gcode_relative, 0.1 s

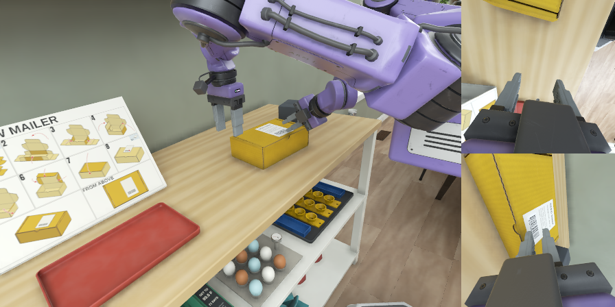R 484 -29 110, 82 -4 -58, 57 -3 82, 17. L 507 217 173, 0 -1 -100, -100 2 0, 59. Base. Camera -9 668 423, 68 -59 -43, -69 -72 -10

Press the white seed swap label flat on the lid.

T1 G91 G1 X-5.7 Y0.3 Z2.0
